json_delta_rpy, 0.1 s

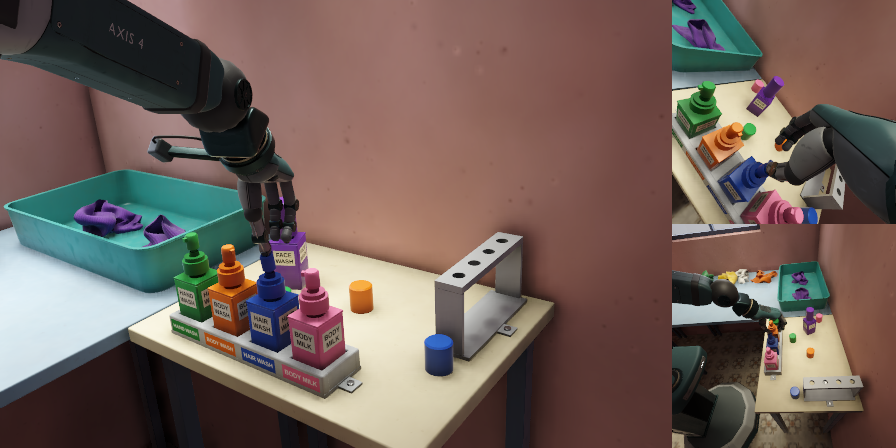R 531 162 968, 0 0 -100, 96 30 0, 28, tips 15 25 124, 23 69 125, 7 69 125. Base. Camera 7 -395 1269, 71 61 -35, 63 -78 -7

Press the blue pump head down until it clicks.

{"arm": {"position": {"x": -1.0, "y": -0.8, "z": -6.0}, "grip": 0.30}}
